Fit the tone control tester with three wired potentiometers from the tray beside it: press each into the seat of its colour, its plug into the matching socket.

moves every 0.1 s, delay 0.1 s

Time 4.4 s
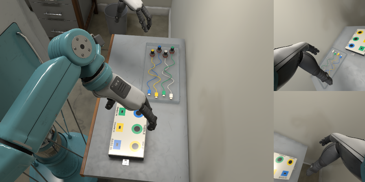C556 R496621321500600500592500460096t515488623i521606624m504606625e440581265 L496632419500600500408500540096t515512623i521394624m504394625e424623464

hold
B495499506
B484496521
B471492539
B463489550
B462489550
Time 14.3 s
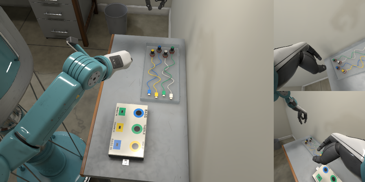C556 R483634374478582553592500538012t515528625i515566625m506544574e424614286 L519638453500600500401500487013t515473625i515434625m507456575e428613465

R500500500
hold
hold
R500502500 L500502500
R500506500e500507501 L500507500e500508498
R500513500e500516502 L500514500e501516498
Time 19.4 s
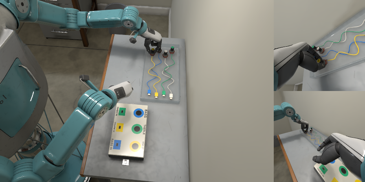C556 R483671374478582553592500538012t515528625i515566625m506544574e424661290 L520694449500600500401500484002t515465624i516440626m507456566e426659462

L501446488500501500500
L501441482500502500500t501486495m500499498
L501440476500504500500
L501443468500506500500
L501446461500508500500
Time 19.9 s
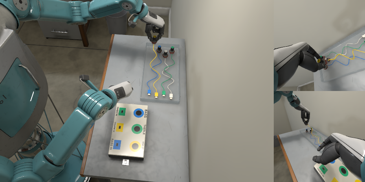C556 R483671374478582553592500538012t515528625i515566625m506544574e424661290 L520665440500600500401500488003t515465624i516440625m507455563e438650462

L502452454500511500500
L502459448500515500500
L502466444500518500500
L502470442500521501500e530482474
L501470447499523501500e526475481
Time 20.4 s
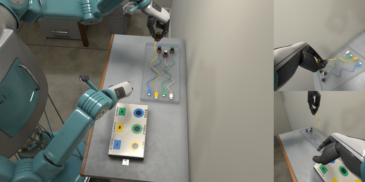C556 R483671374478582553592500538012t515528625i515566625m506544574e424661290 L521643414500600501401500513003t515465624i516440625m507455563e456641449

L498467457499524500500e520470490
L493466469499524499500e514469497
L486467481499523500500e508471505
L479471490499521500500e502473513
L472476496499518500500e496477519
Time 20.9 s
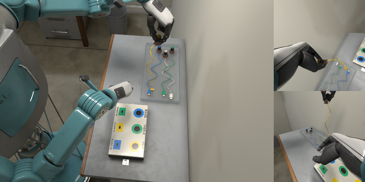C556 R483671374478582553592500538012t515528625i515566625m506544574e424661290 L517626396500600501415500553003t515465624i516440625m507455563e463626449

R499500500 L467481498499516500500e493482519
L465483498500514500500e492484518
L467485497500513501500e493486515
L471487498499512501500e494489512
L478490499499509501500e495491509
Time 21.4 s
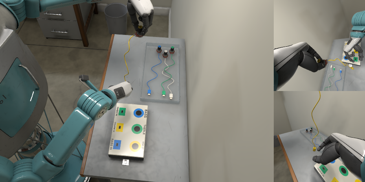C556 R483672374478582553592500538012t515528625i515566625m506544574e424661290 L500616395500600501433500574003t515465624i516440625m507455563e459618457

L486494499500505500500e496492507
L492497499500503501500e498495504
L496498500
L499499500
L499499500500501500500
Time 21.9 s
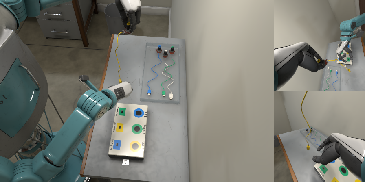C556 R483672374478582553592500538012t515528625i515566625m506544574e424661290 L494614394500600500439500579003t515465624i516440625m507455563e458615459

hold
L500500500
hold
hold
hold
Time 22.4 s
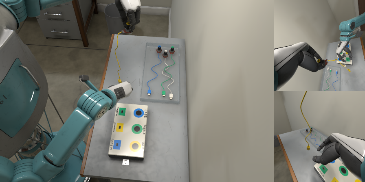C556 R483672374478582553592500538012t515528625i515566625m506544574e424661290 L494614394500600500439500580003t515465624i516440625m507455563e458615459

hold
hold
R502502505501496500500
R505505512503493501500e507492504
R508507518505490501500e512487506
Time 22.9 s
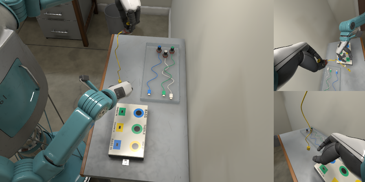C556 R483672375476581553591500542012t515528625i515566625m506544574e425659291 L494614394500600500439500580003t515465624i516440625m507455563e458615459

R510508520506488500500e514484508
R508506517506490500500e512487509
R506504512505493500500e508490507
R504502507503496500500e506493504
R502501504501498500500e504494501
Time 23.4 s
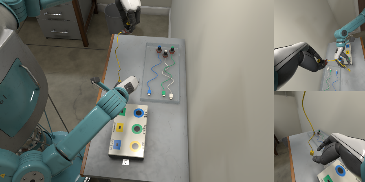C556 R486675384466576556583496556012t515528625i515566625m506544574e431653295 L494614394500600500439500580003t515465624i516440625m507455563e458615459

R501501502500499500500e503495499
Re503495498
hold
Re503496496
hold
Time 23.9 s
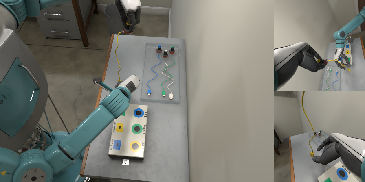C556 R487675384465576555582496557012t515528625i515566625m506544574e432651294 L494614394500600500439500580003t515465624i516440625m507455563e458615459

hold
R500500501
hold
hold
R497502504500501500500
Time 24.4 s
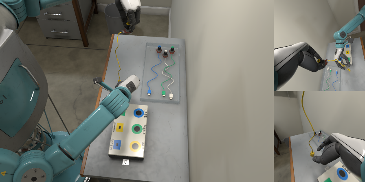C556 R487675384465576555582496557012t515528625i515566625m506544574e433650294 L494614394500600500439500580003t515465624i516440625m507455563e458615459

R494503507499503500500t500504500i500499501e500499497
R493504509499504500500t500506500i500497501e502498496
R494503508499504500500i500496500e502498497
R496502506499503501500t500505500i500493500e501499499
Rt500505500i501493500
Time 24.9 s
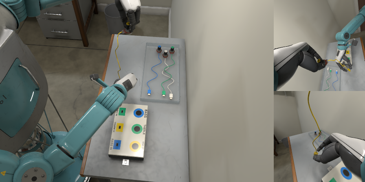C556 R484677388468577556585497553006t515533625i515563626m506544574e433650293 L494614394500600500439500580003t515465624i516440625m507455563e458615459

Rt500505500i501494500
Rt500505500i501493500
Rt500502500
Rt501506498i501493498m500500499
Rt501511496i502488495m500500497
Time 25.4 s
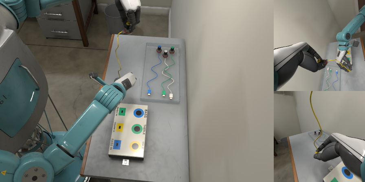C556 R484677388468577556585497552000t515536625i516557627m506544574e433650293 L494614394500600500439500580003t515465624i516440625m507455563e458615459

Rt502516493i503486493
Rm500500497
Rt501516494i502484494m500500497
Rm500500497
R497500497500501500500t502515495m500500497 L500501497500501500500
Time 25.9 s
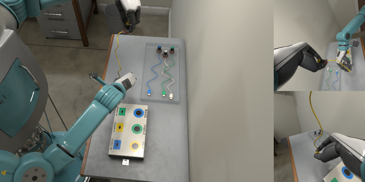C556 R484677388468577556585497552000t515538624i516556626m506544570e433650293 L494614394500600500439500580003t515465624i516440625m507455563e458615459

R491500493500504500500 L500502492500503500500
R484501486499508500500m500500497 L501505484499506500500
R476500479499512500500 L502509474499510500500
R472500471498516500500 L503516466499514500500
R472499465498520500500m500500497 L503523459499517499500
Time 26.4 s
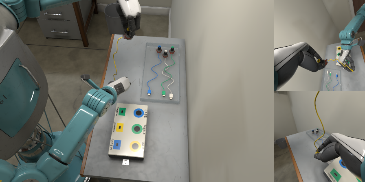C556 R475677380479578559593498537000t514538624i516556626m506544566e426657281 L495618384500600499451500587003t515465624i516440625m507455563e462618453

R477499462498522501500 L504530456499518499500
R484499461499522501500 L504536455499518500500
R489500461498521501500m500501499 L504540455499518500500
R491501461498521501500 L503542455499518500500
R492501462498521501500 L503542456498518500500
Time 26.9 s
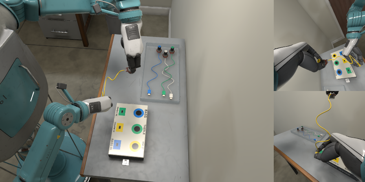C556 R468677361500579561600499502000t515538624i516556626m506545563e411666269 L497634363499600498479502598003t515465624i516440625m507455563e467628437

R493501465497519501500 L503542457498517499500
R494502471497516500500 L503544459498516499500
R495503476498513500500e487503493 L503546461499516499500
R495504482499510501500e490502494 L503548464499515500500
R495505488499507501500e492502496 L503549467499513500500
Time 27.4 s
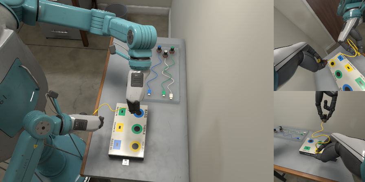C556 R465678344518581556596499471000t515538624i516556626m506545563e402669264 L499660339498600496513504599003t515465624i516440625m507455563e468637419

R496504492499505500500 L503548473499511499500
R497503495499504500500 L502545479499508499500
R498503496 L501540487499505499500
R500502498500501500500 L501533493
L500525497500501500500
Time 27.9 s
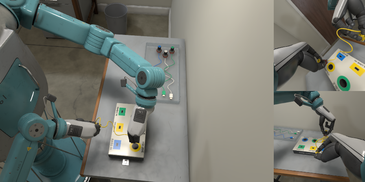C556 R464679341521582554594499465000t515538624i516556626m506545563e399669264 L500681329498600495526505597003t515465624i516440625m507455563e465644407

R500500500 L500515499
L500508500t502487496i503515495
hold
L500502501
hold
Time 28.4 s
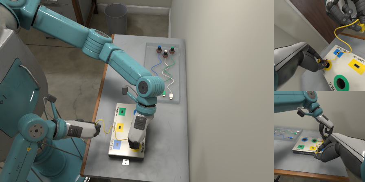C556 R464679341521582554594499465000t515538624i516556626m506545563e399670264 L500688329498600495526505596003t516466624i517441625m507455563e464645406

Rt504515495
hold
hold
hold
L500503500501500499500
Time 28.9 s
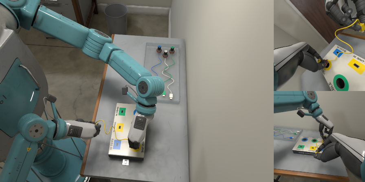C556 R464679341521582554594499465000t516537624i516556626m506545563e399670264 L500688329498600495526505596003t516466624i517441625m507455563e464645406

L500507500501500498500
L499507499
L499505499
L500505500
L500506501
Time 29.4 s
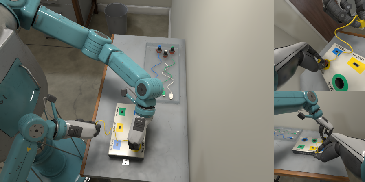C556 R464679341521582554594499465000t516537624i516556626m506545563e399670264 L500690329500600496526504596003t516466624i517441625m507455563e463646406

L500508502
L500511503
L500515505
L500520507
L500523509t501485495i501513495
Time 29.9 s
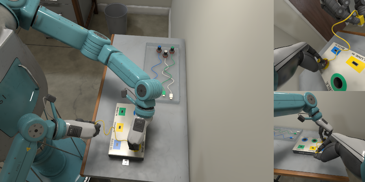C556 R463679341521582554594499465000t516537624i516556626m506545563e399669264 L499693329500600495526505596003t516465624i517440625m507455563e462647407

Rt501516495 L500526510
L500525511
L501525510
L501519506
L501512502
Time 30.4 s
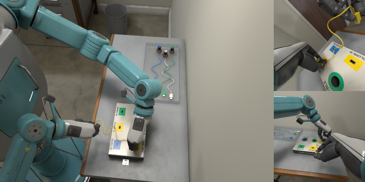C556 R463679341521582554594499465000t515538625i516556626m506545563e399670264 L499694330500600492526507596001t514462623i515437625m507455563e462648408

L501505500
L501499498
L501497498
hold
L501497499
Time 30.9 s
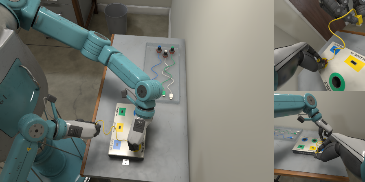C556 R464679341521582554594499465000t515538625i516556626m506545563e400670264 L499693330499600496526504596002t515464624i516439625m507455563e462648406

hold
hold
L501498499t501493498i501507498
L501499498t499500500i500499500
Lt500501500
Lt500501500i500498500
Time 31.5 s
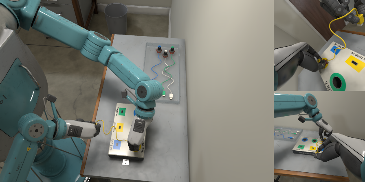C556 R464679342521582554594499465000t515538625i516556626m506545563e399669264 L500693329500600496526504596005t515466625i516438625m507455563e462647406

Lt500501499i500498500
L499500500t500502499i500497500
R501500502 L499496500t500505499i500497500m500502503
R502500505 L500490501t500506500m500501503
R504500510500498500500 L505482503501498500500t500504500m500502507e506490505
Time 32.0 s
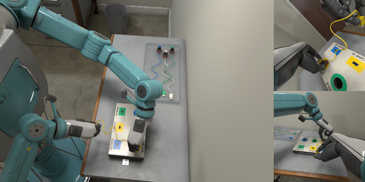C556 R464679343521582554594499465000t515538625i516556626m506545563e400670265 L500690329500600496526504597012t515472624i516434625m507456566e463647406

R506500514500496500500 L510477506501496500500t500502501m499501507
R509500516500494499500 L517476513500491500500m500502504
R512501515500493499500 L522479521500485500500m500500502
R517501510500493499500 L526486533501478500500i499500500m500500502
R521501505500494499500 L525494542502473501500m500499503
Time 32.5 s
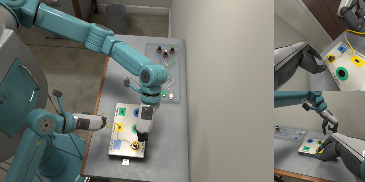C556 R470680349516582556597498475000t515538625i516556626m506545563e405669268 L509680338501600497504503600012t515473625i516434625m507458571e465642415

R525503499e512491498 L520502547502472501500
R526506496e510492497 L514506546501474500500
R524508494 L509508537501480500500
R519509495 L505508525501486500500
R513508496 L503507512501492500500
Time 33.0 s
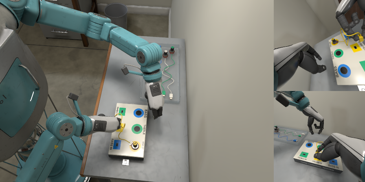C556 R482683348515581556597498477000t515538625i516556626m506545563e410665268 L516683359500600500464500593013t515473625i515434625m507457574e461646433

R507506497 L501505505
R503504499
L500501500500500500500
R500501500
L500501500
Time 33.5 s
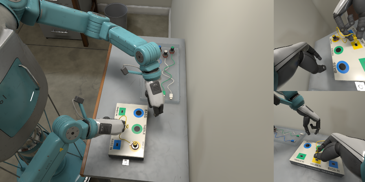C556 R484685347515581556597497477000t515538625i516556626m506545563e410665268 L516684360500600500461500592013t515473625i515434625m507457574e460646434

hold
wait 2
R501505499500498499500 L493492501498500500500
R501510499500496499500 L485485503496500501500
R500511499500497499500 L476482506493500501500
R500509500 L470485508491500501500
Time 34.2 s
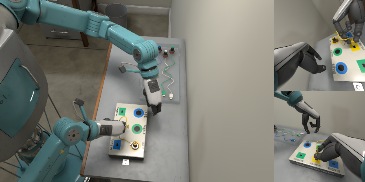C556 R484687347514581557598497481000t515538625i516556626m506545563e409666267 L512680361500600496461504592013t515473625i515434625m507457574e458647439

R500507500 L470490508491500501500
R500505501 L473494506493500502500
R500505500 L481498504495500502500
R500505500 L489500502497500501500
R500505499 L495501501
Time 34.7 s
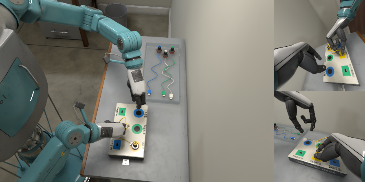C556 R484691347514581557598496481000t515538625i516556626m506545563e408667268 L498676363498599483461515591013t515473625i515434625m507457574e450649450

R500505499
R500505499
hold
hold
hold
